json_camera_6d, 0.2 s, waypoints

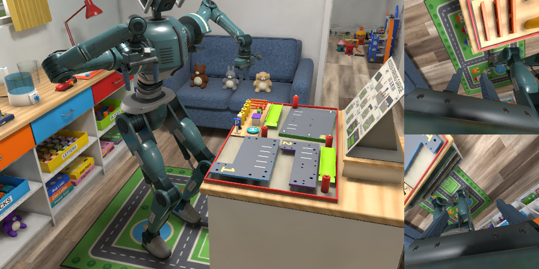R -218 -188 1368, 3 89 46, -76 32 -57, 110. L 229 -300 2037, 4 89 46, -73 34 -59, 40. Base. Camera 800, -3 -89 -46
{"right": {"position": [-0.218, -0.188, 1.368], "rotation": [0.652, 0.333, -0.681, -0.758, 0.316, -0.571], "gripper": 0.110}, "left": {"position": [0.229, -0.300, 2.037], "rotation": [0.683, 0.310, -0.662, -0.730, 0.338, -0.595], "gripper": 0.040}, "base": [0.000, 0.000, 0.000]}

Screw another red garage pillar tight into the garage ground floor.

{"right": {"position": [-0.218, -0.189, 1.369], "rotation": [0.652, 0.332, -0.682, -0.758, 0.315, -0.572], "gripper": 0.110}, "left": {"position": [0.229, -0.300, 2.038], "rotation": [0.683, 0.308, -0.663, -0.730, 0.336, -0.595], "gripper": 0.040}, "base": [0.002, -0.003, -0.005]}
